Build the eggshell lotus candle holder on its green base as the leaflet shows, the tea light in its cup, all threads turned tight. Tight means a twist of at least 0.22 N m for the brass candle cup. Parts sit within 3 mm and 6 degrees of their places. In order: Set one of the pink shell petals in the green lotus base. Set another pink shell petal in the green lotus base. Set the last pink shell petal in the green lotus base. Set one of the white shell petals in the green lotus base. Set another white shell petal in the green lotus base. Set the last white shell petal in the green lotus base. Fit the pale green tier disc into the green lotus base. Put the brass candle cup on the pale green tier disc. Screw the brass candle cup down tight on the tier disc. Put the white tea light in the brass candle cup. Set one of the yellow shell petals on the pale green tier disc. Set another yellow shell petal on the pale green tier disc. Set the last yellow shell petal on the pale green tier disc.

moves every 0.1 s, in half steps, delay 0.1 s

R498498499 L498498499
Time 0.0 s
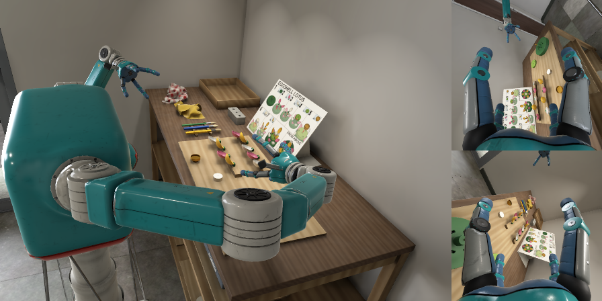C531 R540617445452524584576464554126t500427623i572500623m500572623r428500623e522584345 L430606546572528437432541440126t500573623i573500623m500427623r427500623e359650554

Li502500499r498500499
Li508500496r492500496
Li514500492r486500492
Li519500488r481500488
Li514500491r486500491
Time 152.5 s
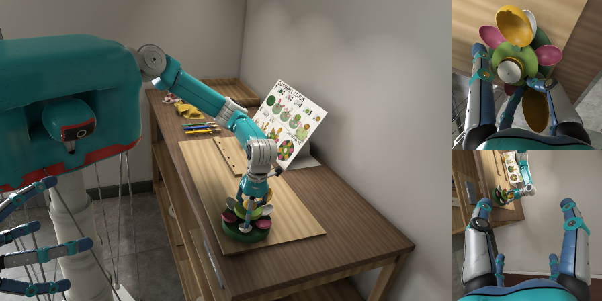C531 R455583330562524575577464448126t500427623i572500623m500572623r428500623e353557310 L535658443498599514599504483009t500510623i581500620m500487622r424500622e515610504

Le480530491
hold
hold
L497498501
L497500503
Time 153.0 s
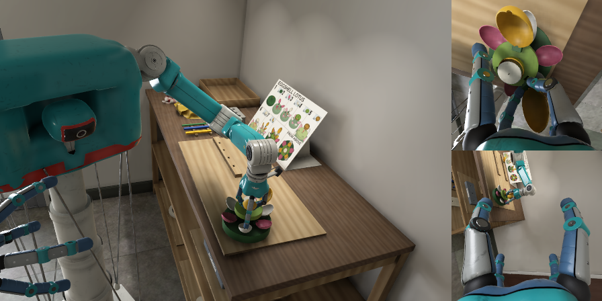C531 R455583330562524575577464448126t500427623i572500623m500572623r428500623e353557310 L535658443498599514599504483009t500510623i581500620m500487622r424500622e511617502

L494504504499500497500e501496509
L497506503e504492512
L497508501e506492508
L499508502e505492504
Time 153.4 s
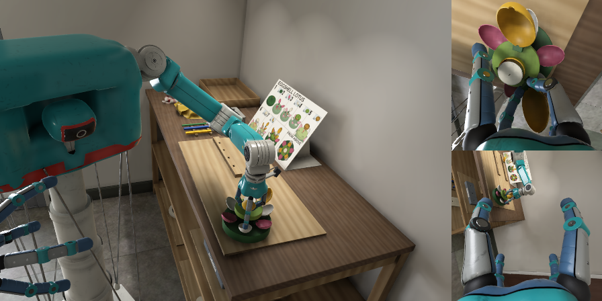C531 R455583330562524575577464448126t500427623i572500623m500572623r428500623e353557310 L534659443499599514599503483009t500510623i581500620m500487622r424500622e511616504

L499506502e505490504
L498506499e505490504
L497508501e505492504
L499508502e505492504
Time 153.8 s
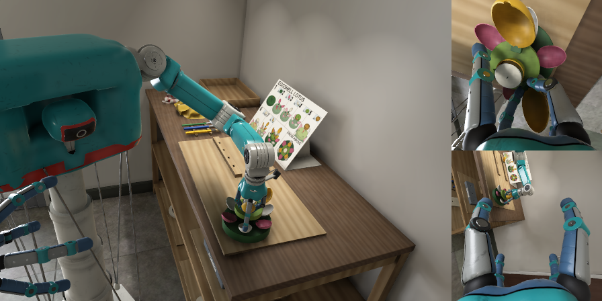C531 R455583330562524575577464448126t500427623i572500623m500572623r428500623e353557310 L534662443499599514599503483009t500510623i581500620m500487622r424500622e512614505

L499506502e506492502
L497504501e504494501
hold
hold
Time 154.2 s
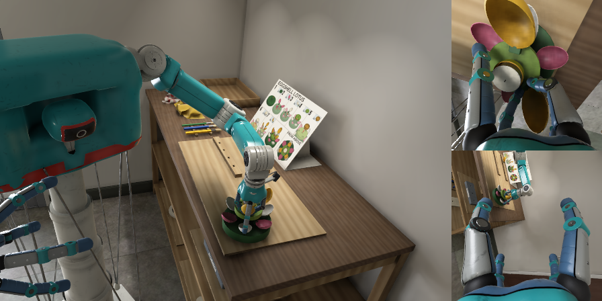C531 R455583330562524575577464448126t500427623i572500623m500572623r428500623e353557310 L534663443499599514599503484009t500509623i581500620m500487622r424500622e513612505

Lt500483490m500524484
L499500502t500492496i502500499m500512494
Lt500501500i501500500m500499500
L499498502t500502500m500498500
Lt500503500m500498500
L500494500t500504500i499500500m500497500e508488503
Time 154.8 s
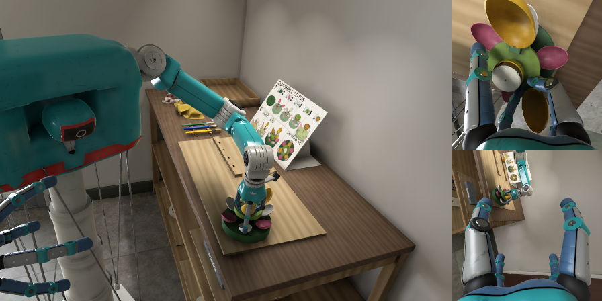C531 R455583330562524575577464448126t500427623i572500623m500572623r428500623e353557310 L534663443499599514599503483013t500511623i581500620m500485623r424500622e513612505

L499474502t500512500i506500496m500490500r492500496e517472506
L501450504t500514500i510500493m500489500r487500493e524456510
L501424522t500510500i511500493m500492500r484500490e532426530
L502408545498496499500i509500493r490500493e531402553
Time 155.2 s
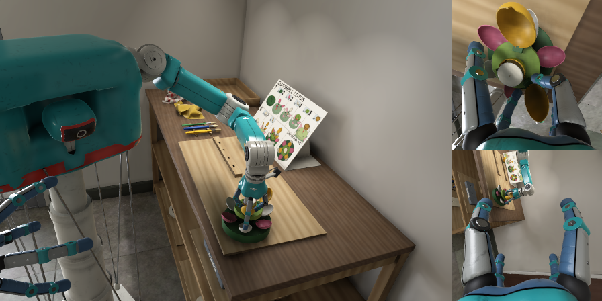C531 R455583330562524575577464448126t500427623i572500623m500572623r428500623e353557310 L534658444499599514599503484031t500522623i585500617m500478623r418500619e517606507

L502426583498482499500i507500494r493500494e508408583
L502458613496468501500i503500497r495500495e480422609
L503490628494458500500r496500496
L504510630494452500500i505500495
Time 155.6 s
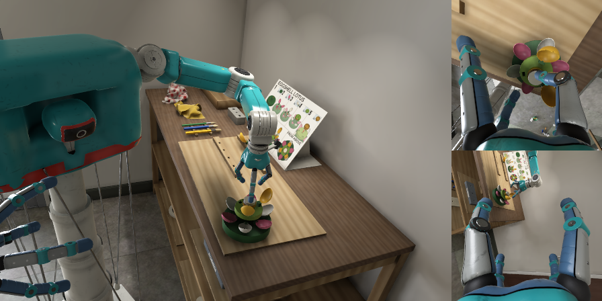C531 R455583329562524575577464448126t500427623i572500623m500572623r428500623e353557310 L535644460498599512600502497039t500526623i592500612m500474623r407500611e518587525

L504520630494446498500i506500495r499500500
L505522628494442498500
L505522628493440496500i503500497r499500500
L503522628493436496500
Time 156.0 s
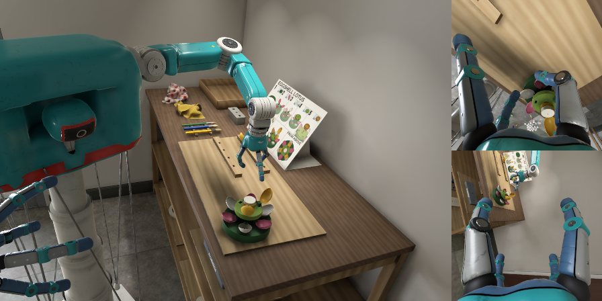C531 R455583330561524575577464448126t500427623i572500623m500572623r428500623e353557310 L536648489495600505593502537039t500526623i595500610m500474623r404500608e506567545

L501522627493434496500
L504520626494432494500e498408457
L509520630497432490500e497456478
L508520632497432490500e494486498
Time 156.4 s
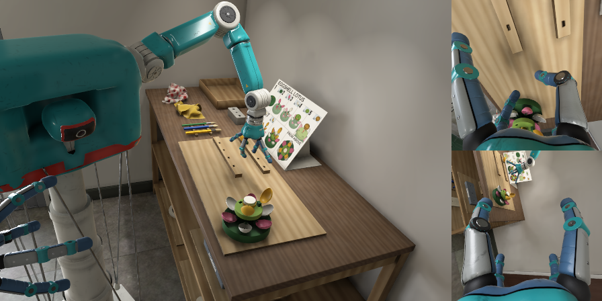C531 R455583329562524575577464448126t500427623i572500623m500572623r428500623e353557310 L537653517498600499563502577039t500526623i596500609m500474623r404500609e503541541

L501522633499434491500
L503522630499436491500
L503522628498438493500
L503522628500442494500
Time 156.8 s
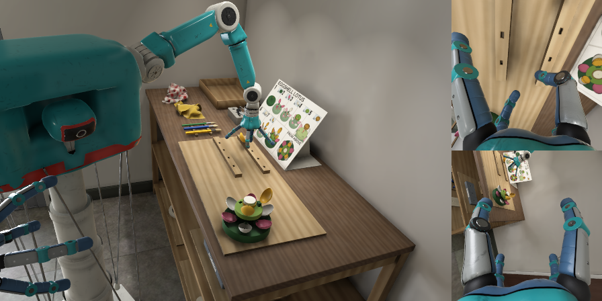C531 R455583330562524575577464448126t500427623i572500623m500572623r428500623e353557310 L538658546506600498518500598039t500526623i596500609m500474623r405500609e501541543

L501524627503448492500
L501526623502456494500
L500534606501466496500
L502542583501476496500
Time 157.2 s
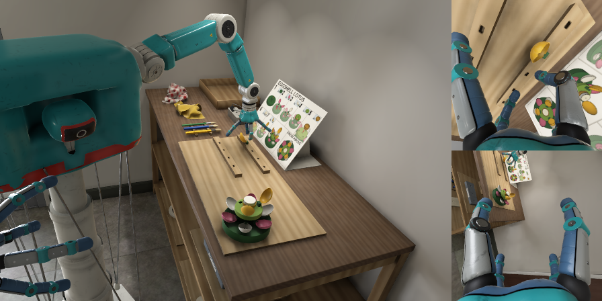C531 R455583330562524575577464448126t500427623i572500623m500572623r428500623e353557310 L540664574511599502478500598039t500526623i596500609m500474623r405500609e500551549

L501544540501486496500
L500538506
L500520494
hold
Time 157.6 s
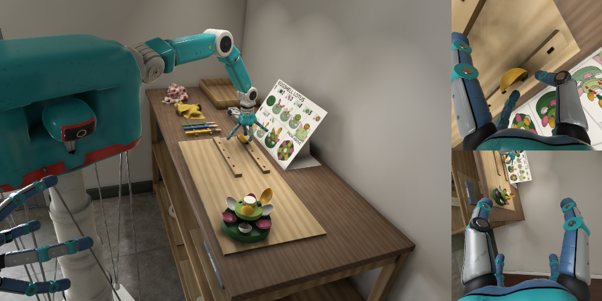C531 R455583330562524575577464448126t500427623i572500623m500572623r428500623e353557310 L540674584512599504467500594039t500526623i596500609m500474623r405500609e498564553

hold
hold
hold
hold
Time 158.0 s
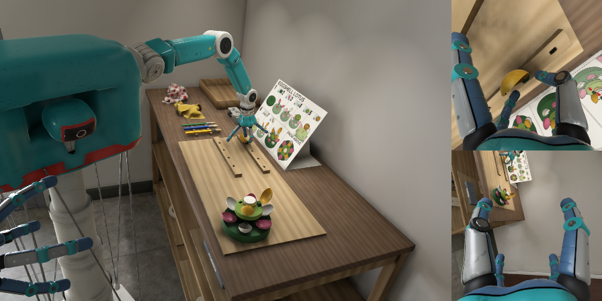C531 R455583330562524575577464448126t500427623i572500623m500572623r428500623e353557310 L540674584513599505467500594039t500526623i596500609m500474623r405500609e498565553

hold
hold
Le496504505
Le490506511
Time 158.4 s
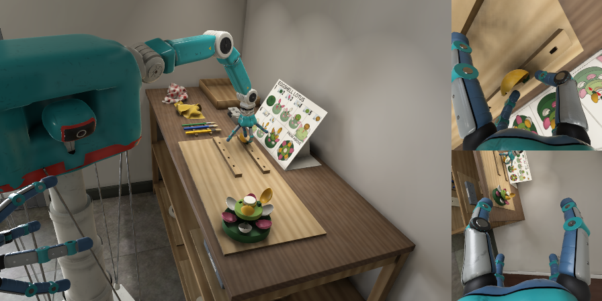C531 R455583330562524575577464448126t500427623i572500623m500572623r428500623e353557310 L540674584513599505467500594039t500526623i596500609m500474623r405500609e498564553

Le487506513
L499498502500500500500e480504514
Le478506516
Le482510515
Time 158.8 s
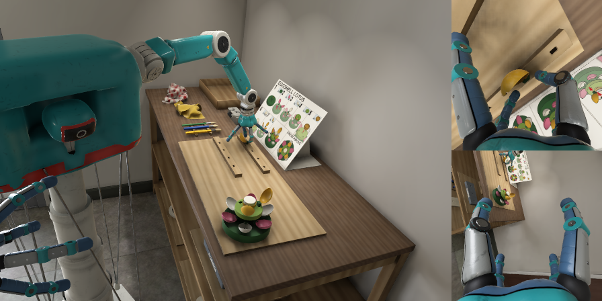C531 R455583330562524575577464448126t500427623i572500623m500572623r428500623e353557310 L540675583512599504467500594039t500526623i596500609m500474623r405500609e495565556

L497498501e478508516
Le480510516
Le480510514
Le478514514
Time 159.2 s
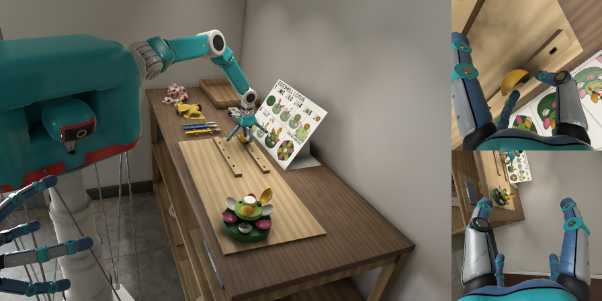C531 R455583330562524575577463448126t500427623i572500623m500572623r428500623e353557310 L540674584512599504467500594039t500526623i596500609m500474623r405500609e491567559

Le473516518
Le473522518
L499498502e471526518
L499498502e470524515
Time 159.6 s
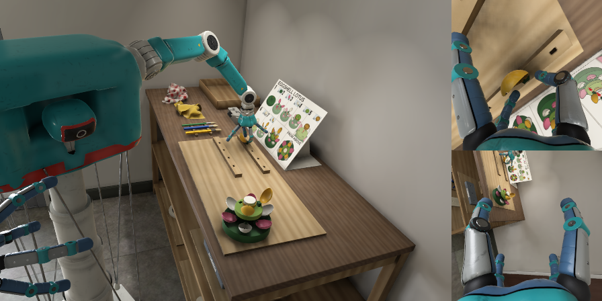C531 R455583330562524575577464448126t500427623i572500623m500572623r428500623e353557310 L540675584512599504467500594039t500526623i596500609m500474623r405500609e485570563

Le468528514
Le466536514
Le465540511
L499498502e472536507
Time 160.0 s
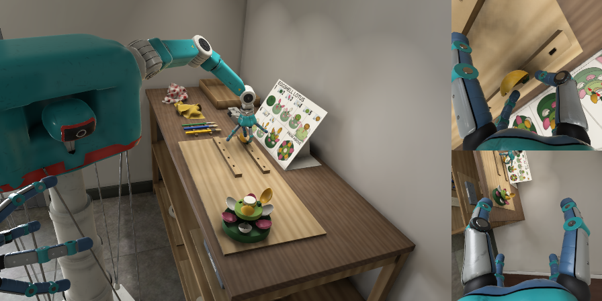C531 R455583330562524575577464448126t500427623i572500623m500572623r428500623e353557310 L540675584512599504467500594039t500526623i596500609m500474623r405500609e478577566

Le484520503
hold
hold
hold
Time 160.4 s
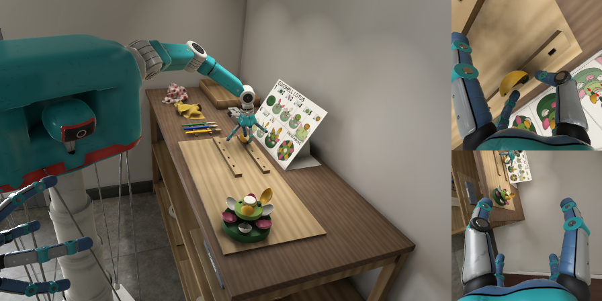C531 R455583330562524575577464448126t500427623i572500623m500572623r428500623e353557310 L540674584512599504467500594039t500526623i596500609m500474623r405500609e474582567

L500506500499498502500t500496500m500503500r499500499
L501514498499498504500t500495500m500504500
L501516496t500495500m500504500
L501514498t500495500m500504500
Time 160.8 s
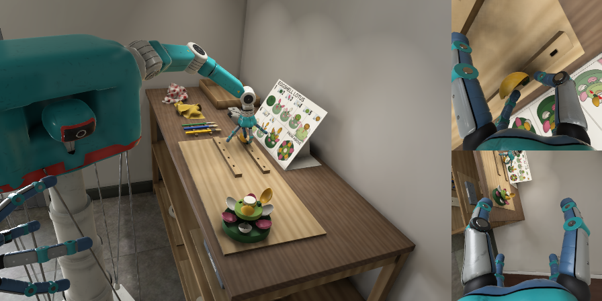C531 R455583330562524575577464448126t500427623i572500623m500572623r428500623e353557310 L540676584511599504466500594034t500523623i596500609m500476623r405500610e475583566

L500508500t500495500m500504500
L500502500t500495500m500504500
L500500500t500495500m500505500
Lt500495500m500505500
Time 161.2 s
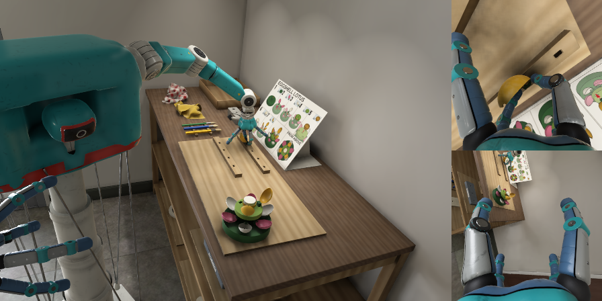C531 R455583330562524575577464448126t500427623i572500623m500572623r428500623e353557310 L540679583511599504466500594023t500517623i596500609m500481623r405500610e476585565

Lt500495500m500505500
Lt500495500m500505500
Lt500501500m500505500
Lt500499500m500501500
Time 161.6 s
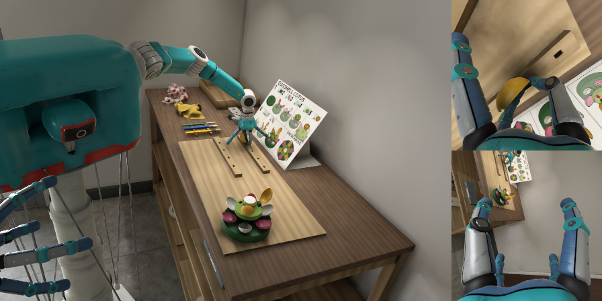C531 R455583330562524575577464448126t500427623i572500623m500572623r428500623e353557310 L540679583511599504466500594013t500512624i596500609m500486623r405500610e476585565

Lt500491495i499500501m500511494r500500499
Lt500483490i496500503m500520487r502500502
Lt500479486i495500504m500527481r505500504
L500490500t500480487i495500504r506500504
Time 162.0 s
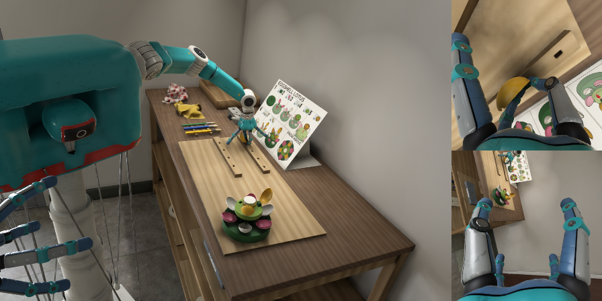C531 R455583330562524575577464448126t500427623i572500623m500572623r428500623e353557310 L540679583511599504466500594010t500511623i595500610m500488623r407500611e476585565

L500482500i495500504r506500504
L500474500i495500504r506500504
L499468496i494500504r506500504
L499462472500506500500i494500504r506500503
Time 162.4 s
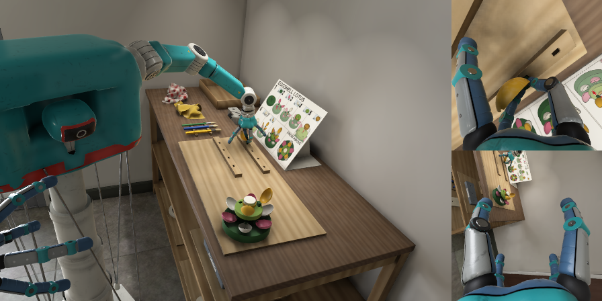C531 R455583330562524575577464448126t500427623i572500623m500572623r428500623e353557310 L540676583511599504466500594009t500510622i589500614m500488623r414500616e476583566

L496462442500510500500i494500503r505500503
L492464411500516500500i494500503r505500502e498446506
L489468389497522501500i494500503r505500502e494460504
L488472380497526503500e485494506
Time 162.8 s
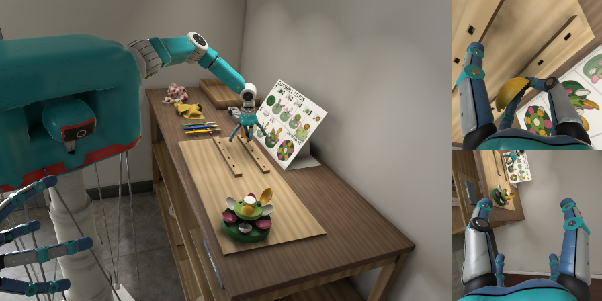C531 R455583330562524575577464448126t500427623i572500623m500572623r428500623e353557310 L540668571511599503474500596009t500510622i581500619m500488623r420500620e475572568

L488474380497528501500t500482488i496500502e481532506
L490474380497532501500e484544503
L492474381497534501500e511528493
L493474377497534501500e534500486
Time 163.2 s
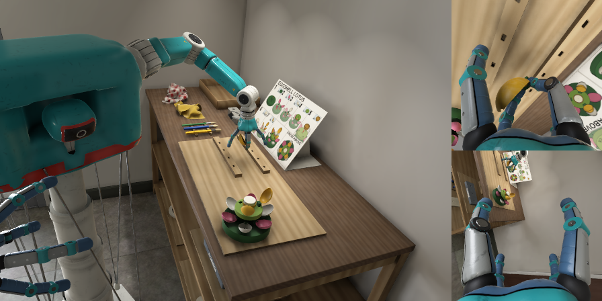C531 R455583330562524575577464448126t500427623i572500623m500572623r428500623e353557310 L537662544510599499495501600009t500510622i577500621m500488622r424500621e472575569

L491476377499534502500
L489476378499536502500
L490476380497536503500
L490476380497536503500
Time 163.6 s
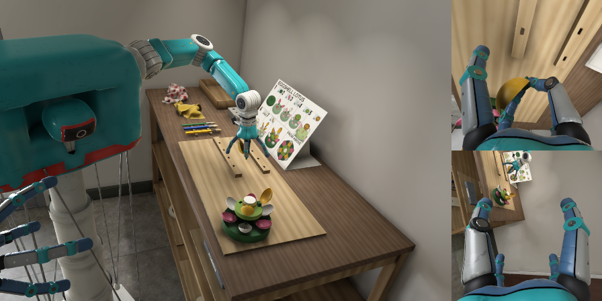C531 R455583330562524575577464448126t500427623i572500623m500572623r428500623e353557310 L535657517509600497522501598009t500510622i576500621m500488622r424500621e482574564

L489476378497534501500
L489478382497530501500e561530451
L490480387499528504500e557556445
L490486385499526504500e555570436
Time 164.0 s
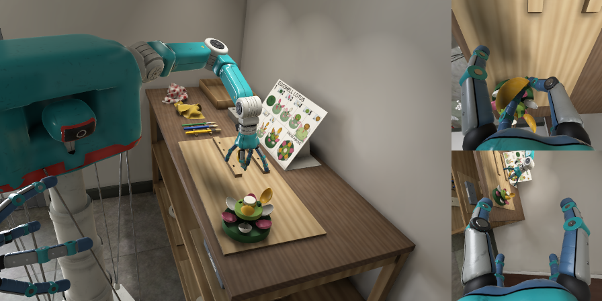C531 R455583329562524575577464448126t500427623i572500623m500572623r428500623e353557310 L532653490506600494546503589009t500510622i576500621m500488622r424500621e496576554

L492490381497524501500e553576423
L491502389498520499500
L491518408498514499500
L494528443497508501500
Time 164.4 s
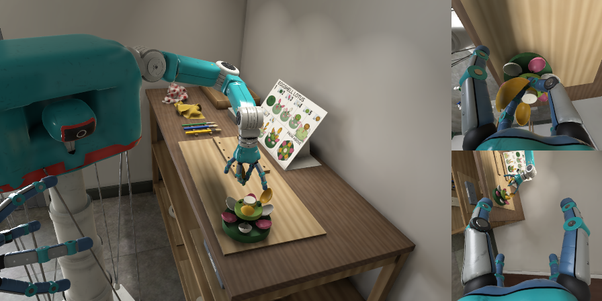C531 R455583330562524575577464448126t500427623i572500623m500572623r428500623e353557310 L530652465503600493561504579009t500510622i576500621m500488622r424500621e508592539

L498532476
L498522493
hold
hold
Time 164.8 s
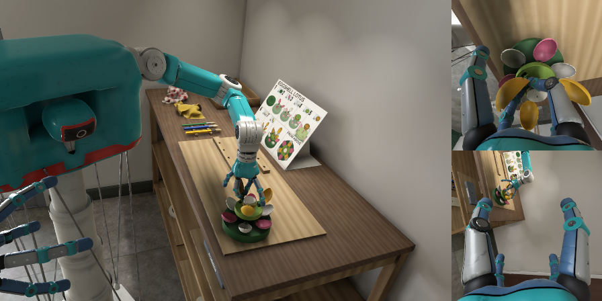C531 R455583330562524575577464448126t500427623i572500623m500572623r428500623e353557310 L530658457502600492564505577009t500510622i576500621m500488622r424500621e510600531

L499498502
hold
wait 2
L497500501503500499500
L496506501
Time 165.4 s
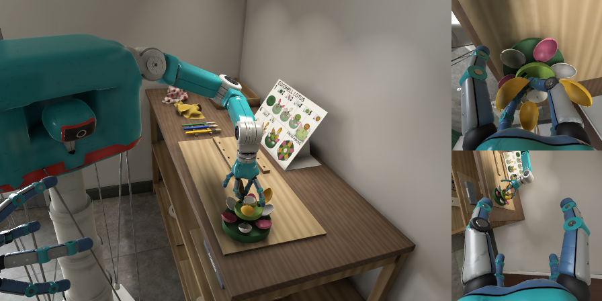C531 R455583330562524575577464448126t500427623i572500623m500572623r428500623e353557310 L530658457502600492564505577009t500510622i576500621m500488622r424500621e509600532

L496508501501502498500
L497508501
L499508502500500500500
L499508502
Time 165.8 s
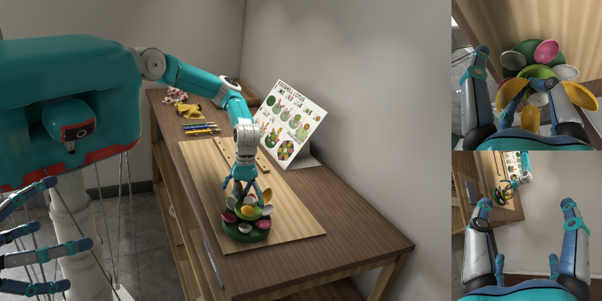C531 R455583330562524575577464448126t500427623i572500623m500572623r428500623e353557310 L529661457503600493565503576009t500510622i576500621m500488622r424500621e509601531

L499508502
L499510502
L499508502
L499508502
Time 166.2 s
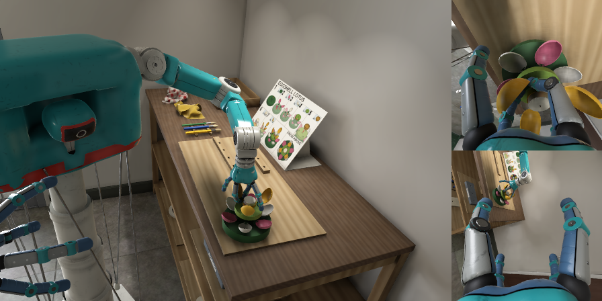C531 R455583330562524575577464448126t500427623i572500623m500572623r428500623e353557310 L529663457503600493565504576009t500510622i576500621m500488623r424500621e509602531

L499506502
hold
Lt500482489i499500501m500527480r501500501
hold
Lt500484490m500525483
Lt500492496m500512494
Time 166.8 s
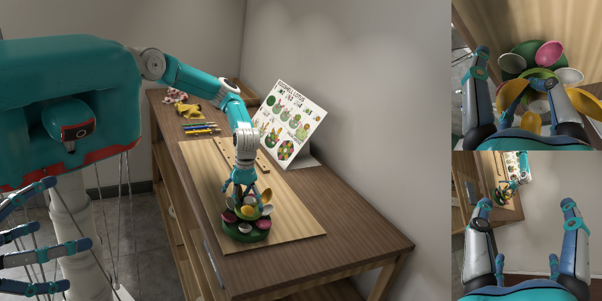C531 R455583330562524575577464448126t500427623i572500623m500572623r428500623e353557310 L529664457503600493565503576009t500510622i576500622m500488622r425500622e508603531

Lt500500499i500500499m500500501r499500499
Lt500502500i501500499m500498500r499500499
Lt500503500m500498500
L499500502t500504500m500497499
L499498502t500512501i508500496m500490500r492500496
L500480500t500517501i513500493m500486500r489500494
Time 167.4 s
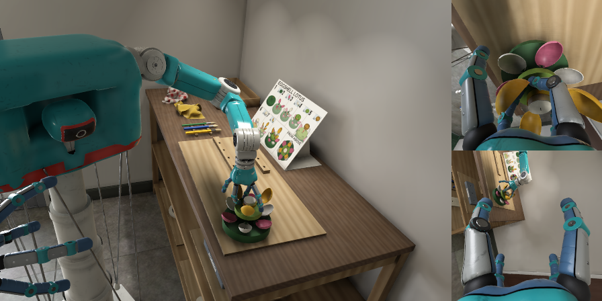C531 R455583330562524575577464448126t500427623i572500623m500572623r428500623e353557310 L529664457503600493565503576016t500513622i576500621m500484622r424500621e508603531

L500458500t500517501i512500493m500490501r486500491
L500430506t500507500i510500493m500496500r488500492
L501406517498500499500t500499500i509500494r490500493
L507406536491500495500
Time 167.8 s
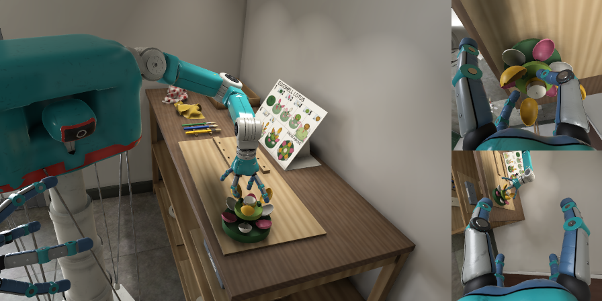C531 R455583330562524575577464448126t500427623i572500623m500572623r428500623e353557310 L529653458503600493565503576042t500529623i590500613m500474623r409500612e510598532

L512424551480500489500i505500496
L517442550474500485500i502500498r499500499e456410580
L519456542472500484500e443444574
L521460537470500483500e429502567
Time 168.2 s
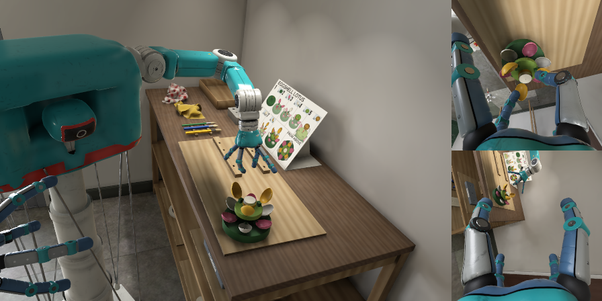C531 R455583330561524575577464448126t500427623i572500623m500572623r428500623e353557310 L533637468512597478565509575039t500526623i596500609m500474623r404500609e505581546

L525458544465500480500e408544566
L528452554462500476500e397554560
L526444561462498476500e395554549
L521442564463498477500
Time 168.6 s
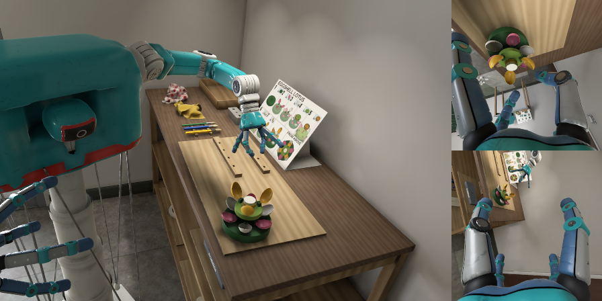C531 R455583330561524575577464448126t500427623i572500623m500572623r428500623e354557310 L539627477526584452568520571039t500526623i596500609m500474623r404500609e486586560

L516446565469498479500
L512456563476498483500
L505468553484500490500
L502480537491500495500
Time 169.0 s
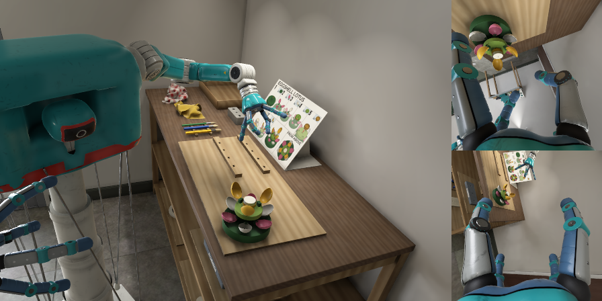C531 R455583330561524575577464448126t500427623i572500623m500572623r428500623e353557310 L542616490537567436570525567039t500526623i596500609m500474623r404500609e466596566

L501490517
L499496504498500499500
hold
hold
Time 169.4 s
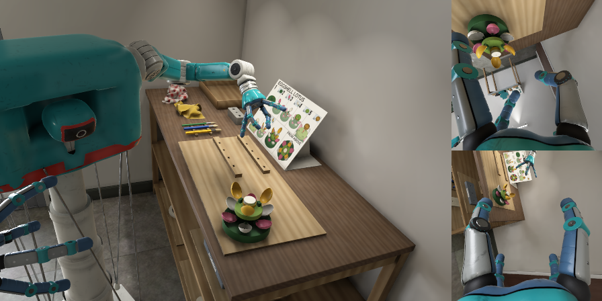C531 R455583330562524575577464448126t500427623i572500623m500572623r428500623e353557310 L543615493538564434570526566039t500526623i596500609m500474623r404500609e462597566

hold
hold
hold
L500500500
hold
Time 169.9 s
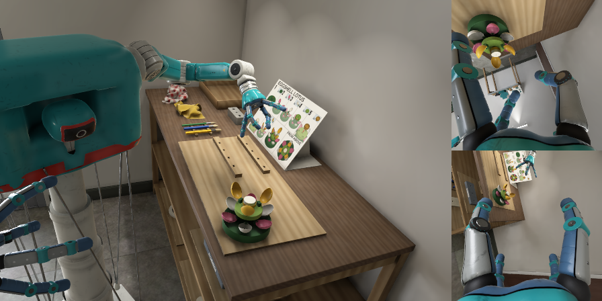C531 R455583330562524575577464448126t500427623i572500623m500572623r428500623e353557310 L543615493538564434570526566039t500526623i596500609m500474623r404500609e462597566

L500498500
hold
hold
hold
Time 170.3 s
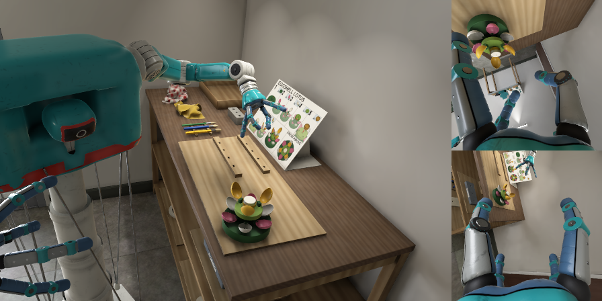C531 R455583330562524575577464448126t500427623i572500623m500572623r428500623e353557310 L543615493538564434570526566039t500526623i596500609m500474623r404500609e463598566

hold
hold
hold
hold
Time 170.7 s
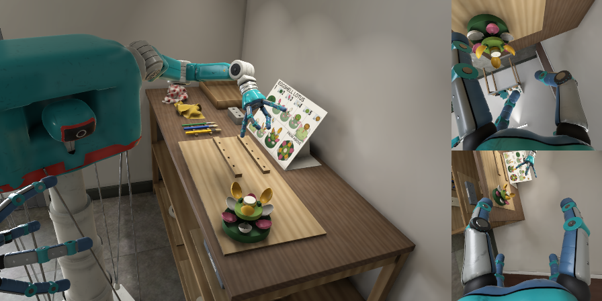C531 R455583330562524575577464448126t500427623i572500623m500572623r428500623e353557310 L543615493538564434570526566039t500526623i596500609m500474623r404500609e463598566

done
